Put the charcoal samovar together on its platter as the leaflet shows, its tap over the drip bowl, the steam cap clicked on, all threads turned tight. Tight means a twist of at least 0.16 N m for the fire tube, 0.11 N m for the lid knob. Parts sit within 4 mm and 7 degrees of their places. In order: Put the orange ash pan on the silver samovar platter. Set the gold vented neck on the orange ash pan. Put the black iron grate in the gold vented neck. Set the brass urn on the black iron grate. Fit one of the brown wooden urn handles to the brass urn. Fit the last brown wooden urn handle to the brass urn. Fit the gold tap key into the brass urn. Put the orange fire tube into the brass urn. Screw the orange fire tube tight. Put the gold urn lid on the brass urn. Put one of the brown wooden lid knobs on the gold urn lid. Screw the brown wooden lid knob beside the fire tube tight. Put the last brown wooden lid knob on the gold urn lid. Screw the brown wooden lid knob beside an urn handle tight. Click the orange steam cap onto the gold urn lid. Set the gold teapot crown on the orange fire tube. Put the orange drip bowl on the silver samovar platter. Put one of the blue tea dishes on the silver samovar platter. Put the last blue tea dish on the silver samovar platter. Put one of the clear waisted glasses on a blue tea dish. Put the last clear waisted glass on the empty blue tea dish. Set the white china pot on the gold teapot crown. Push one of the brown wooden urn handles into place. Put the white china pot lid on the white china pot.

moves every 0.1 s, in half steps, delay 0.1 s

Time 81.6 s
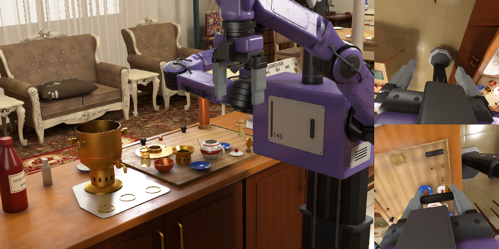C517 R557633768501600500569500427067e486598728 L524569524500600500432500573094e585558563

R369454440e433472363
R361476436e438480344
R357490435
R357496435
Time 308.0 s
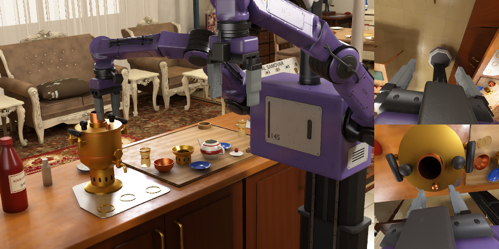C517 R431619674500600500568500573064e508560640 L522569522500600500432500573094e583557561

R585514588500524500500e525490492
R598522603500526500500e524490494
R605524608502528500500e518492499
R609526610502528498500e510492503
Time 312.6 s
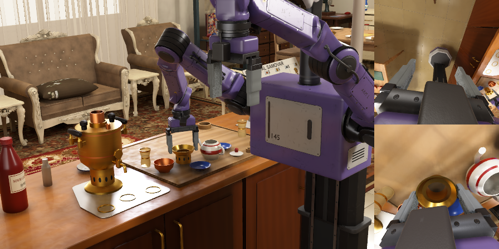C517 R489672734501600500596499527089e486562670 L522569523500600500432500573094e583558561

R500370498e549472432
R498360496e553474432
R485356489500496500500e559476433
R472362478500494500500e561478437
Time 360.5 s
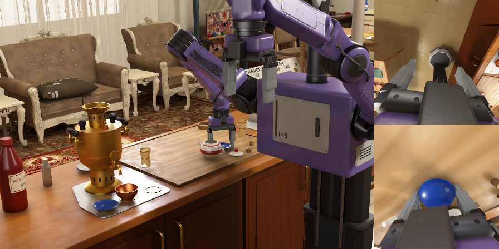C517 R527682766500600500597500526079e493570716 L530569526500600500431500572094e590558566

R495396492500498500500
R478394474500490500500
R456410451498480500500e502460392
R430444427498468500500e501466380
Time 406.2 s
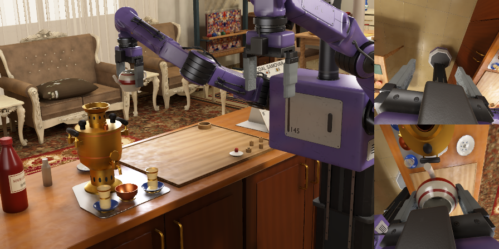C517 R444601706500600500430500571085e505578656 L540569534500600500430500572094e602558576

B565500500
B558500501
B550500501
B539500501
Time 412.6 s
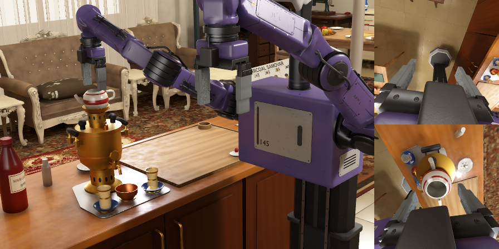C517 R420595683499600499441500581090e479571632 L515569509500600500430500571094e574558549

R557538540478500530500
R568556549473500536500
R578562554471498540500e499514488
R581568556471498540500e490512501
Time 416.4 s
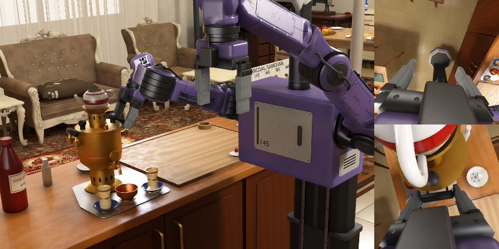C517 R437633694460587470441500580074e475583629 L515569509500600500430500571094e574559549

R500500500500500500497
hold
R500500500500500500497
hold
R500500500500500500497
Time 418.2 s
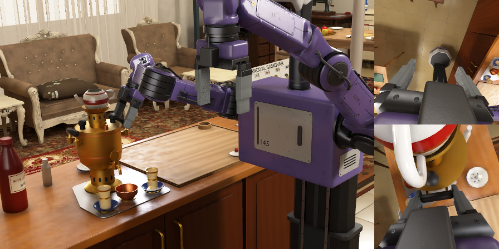C517 R437633695461587469439500579067e475583629 L515569509500600500430500571094e574559549

R498500502500496500500
R498500504500496500500
R498500504500494500500
hold
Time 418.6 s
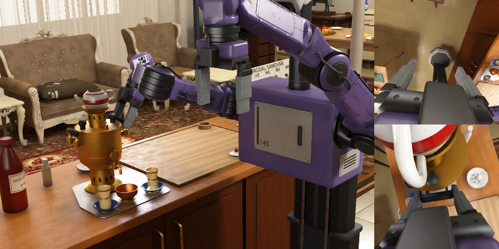C517 R436633695461587469438501578067e474583630 L515569509500600500430500571094e574559549

R498500502500494500500
R498500502
R498500502500494500500
R498500502
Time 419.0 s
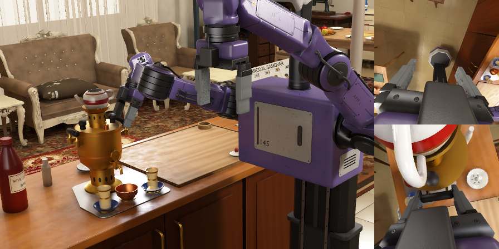C517 R436633695462587468436501577067e474582631 L515569509500600500430500571094e574559549

R498500502500494502500
R498500504
R498500504500494502500e501486508
Re503486508
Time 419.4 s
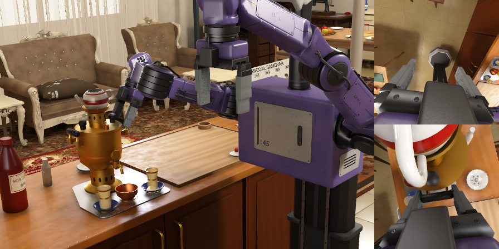C517 R436633696463587467434501575067e473582632 L515569509500600500430500571094e574559549

R498500502502496500500
R498500502500496500500
R496500502500494500500
R496500504500494500500
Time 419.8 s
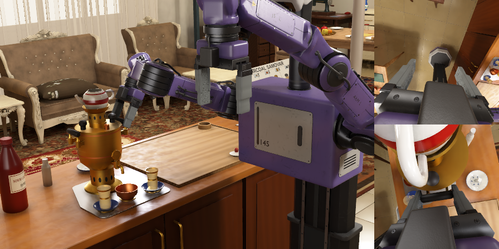C517 R436633696463587466433500574067e474580633 L515569509500600500430500571094e574559549

hold
R498500502500496500500
R498500502500496500500
R498500502500494500500
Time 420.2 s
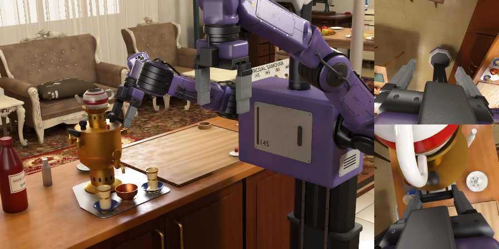C517 R435633696464587465431501573067e473580634 L515569509500600500430500571094e574559549

R498500502
R498500502500494500500
R498500502
R498500502500496500500
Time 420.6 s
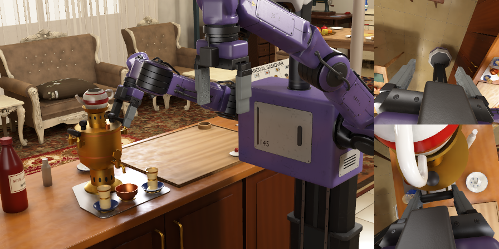C517 R435633697465587465430501571067e473580635 L515569509500600500430500571094e574559549

hold
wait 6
R500502500500496500504
hold
R500502500500494500500
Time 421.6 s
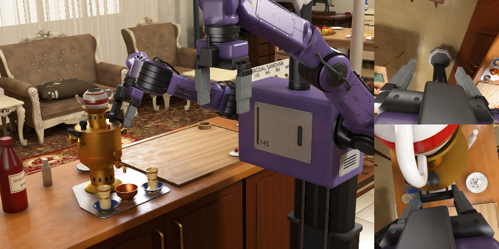C517 R435633697465587464429501570067e473580635 L515569509500600500430500571094e574559549

R500500500500494500500
hold
R502500498500492500500
hold
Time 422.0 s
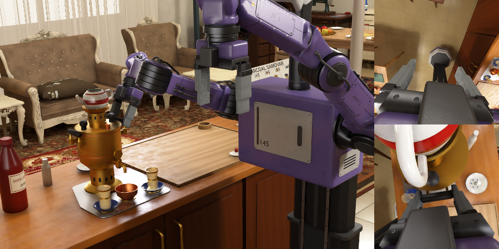C517 R435633697466587464428501569067e472579636 L515569509500600500430500571094e574559549

R502500498500492500500
R504500498
hold
hold
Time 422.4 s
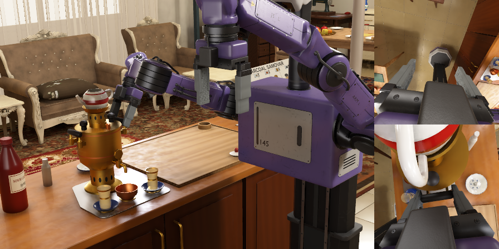C517 R434633697466587463426500568067e472579636 L515569509500600500430500571094e574559549

R506500498500498500500
hold
R506500496500500500500
R506500496
hold
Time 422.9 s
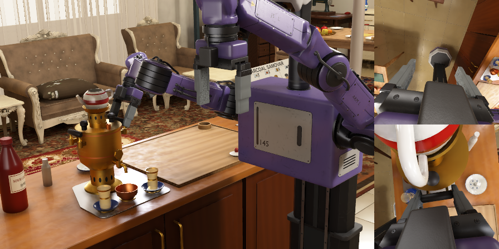C517 R435633697466587463426500568067e472579636 L515569509500600500430500571094e574559549

hold
hold
R502498498500500500500
hold
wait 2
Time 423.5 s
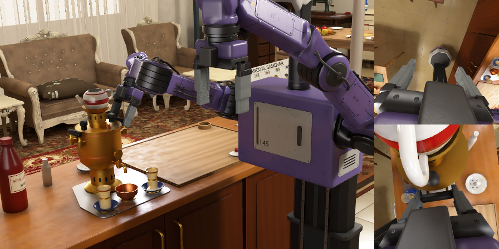C517 R435633697465587464427500569067e473579635 L515569509500600500430500571094e574559549

R502498498500500500500
hold
hold
hold
R502498498500500500519
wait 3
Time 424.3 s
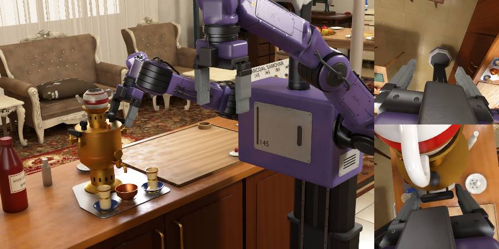C517 R435633697465587464427499569086e473579635 L515569509500600500430500571094e574559549

R502498502
R509484509498498498500
R517466515
R526444524
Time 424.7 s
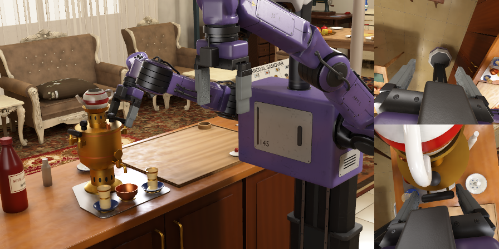C517 R435633697466587464427500568086e473579635 L515569509500600500430500571094e574559549

R532434530500500500500
R541442541502508498500e504472524
R552462550504516496495
R563492559508528493500
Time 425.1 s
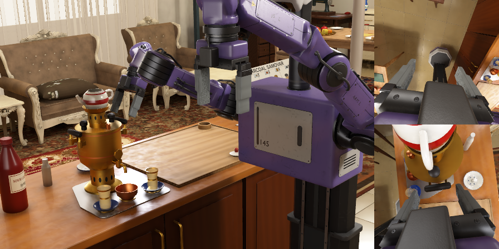C517 R440624701466587463427500568086e474573639 L515569509500600500430500571094e574559549

R573518567507536491500
R580534572509544489495e468538523
R586542576509546487500e462544531
R588542577509548485495e461548539
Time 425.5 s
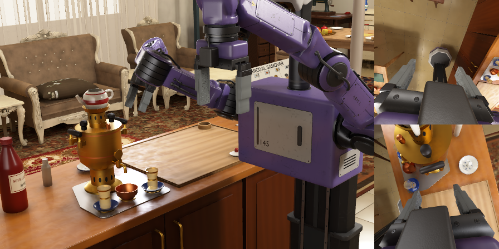C517 R450624711464589472440500580076e472575642 L515569509500600500430500571094e574559549

R590544577507548485500e461546547
R592544575507550485495e464544553
R592544573507550485500e466544557
R596544569505550484495e468544559
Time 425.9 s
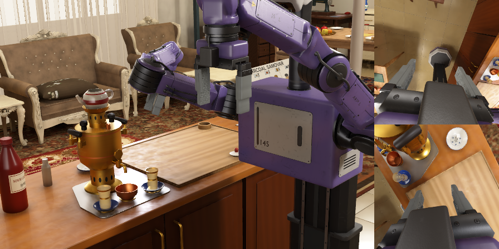C517 R463631723465593485462501593066e466582649 L515569509500600500430500571094e574559549

R597544563505548484500e473544562
R599546559503548484495e475544566
R600546552503548484500
R604546548501548484495
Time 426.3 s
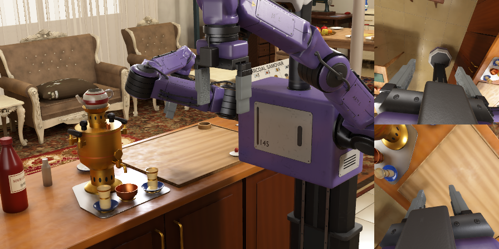C517 R478638733471595496488500599056e461588659 L515569509500600500430500571094e574559549

R608546544501548484500
R609546538499548484495e492536575
R611546534499550484500e496538577
R612546527497550484495e500538580
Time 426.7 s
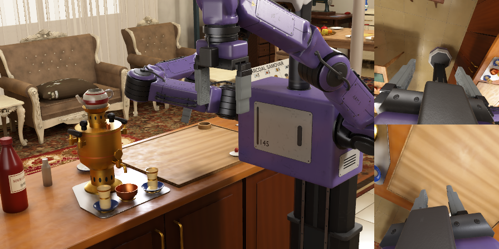C517 R494645741478598503514500599046e459593670 L515569509500600500430500571094e574559549

R614546523495550484500
R616546519495548484495
R616546517493548485500
R616546515493548485495
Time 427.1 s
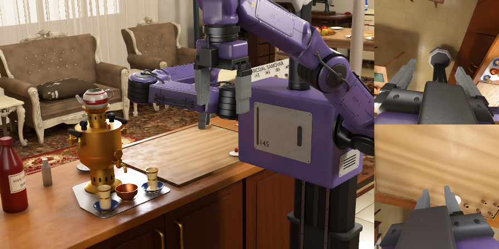C517 R512652745487599505539501592036e459598683 L515569509500600500430500571094e574559549

R615546513493548486500
R611546514493548486497
R603548512493544488500
R581552508493534490500
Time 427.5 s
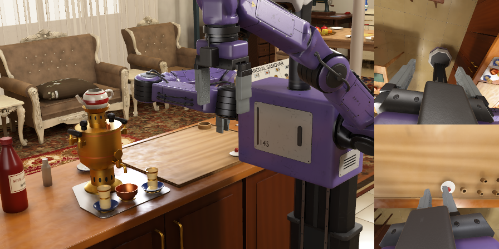C517 R530660747496600503562500579028e463602697 L515569509500600500430500571094e574559549

R555554506496522494500
R528546502498512496500
R512536501
hold
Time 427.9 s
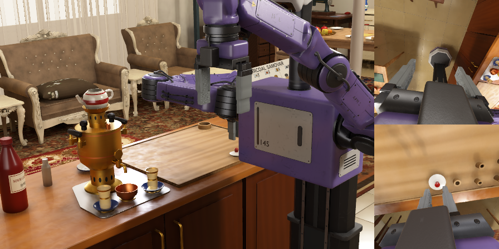C517 R540668748500600500573500568028e468604707 L515569509500600500430500571094e574559549

hold
hold
hold
R500504500
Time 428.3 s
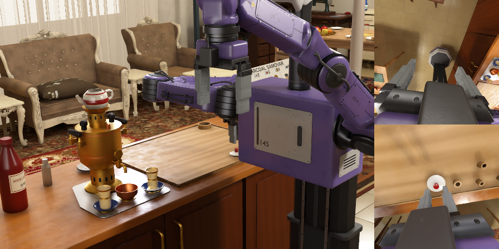C517 R541670748500600500574500568028e468604707 L515569509500600500430500571094e574559549

R500518500
R500534498
R500546498
R500550498
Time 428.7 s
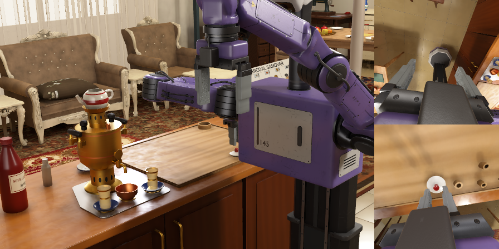C517 R541673748500600500574500568028e468604708 L515569509500600500430500571094e574559549

R500544498
R500534498
R500520500
hold
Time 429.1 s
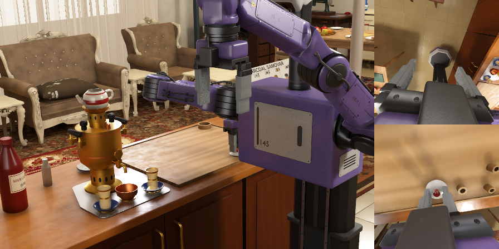C517 R541680748500600500574500568028e469605709 L515569509500600500430500571094e574559549

hold
R500500500500500500497
hold
R500500500500500500497
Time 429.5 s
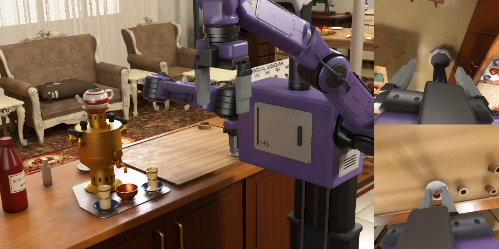C517 R541681748500600500574500568025e469605709 L515569509500600500430500571094e574559549

hold
R500500500500500500497
hold
R500500500500500500497
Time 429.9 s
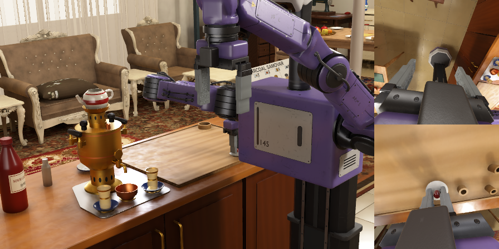C517 R541681748500600500574500568019e469605709 L515569509500600500430500571094e574559549

hold
R500502500500500500497
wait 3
R500480500
R500456500
R500416500
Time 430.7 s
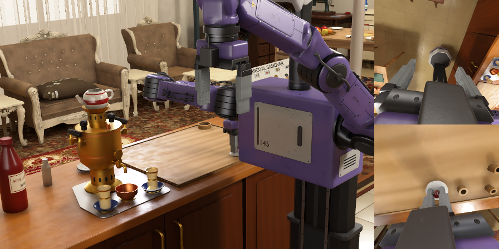C517 R541680748500600500574500568015e469605709 L515569509500600500430500571094e574559549

R494388498
R469374492
R441376486e467488434
R408392479
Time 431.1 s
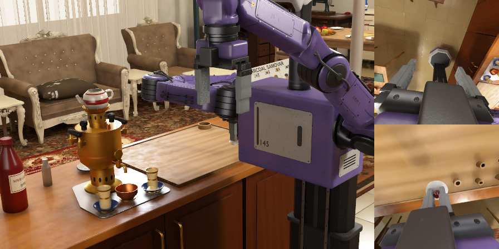C517 R540666748500600500574499568015e467603706 L515569509500600500430500571094e574559549

R384408475
R369420472498498500500
R363426470
R363428470e480472373
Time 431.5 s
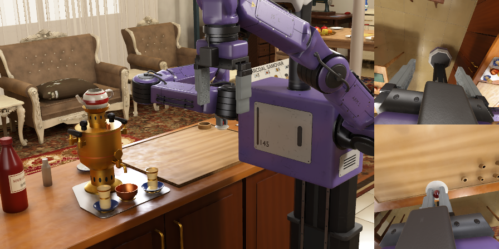C517 R524650745501600501574499568015e460601689 L515569509500600500430500572094e574560549

R363428470e491470378
R363428470e501468386
R363428470e508462393
R363428470500498502500e517456404
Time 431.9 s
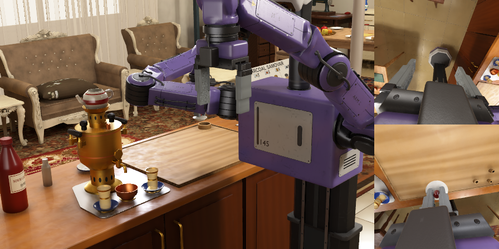C517 R503639740501600500573499568015e458596670 L515569509500600500430500571094e574559549

R363426470e522452416
R361426471e527446428
R361426471e528448442
R361428471e529446454
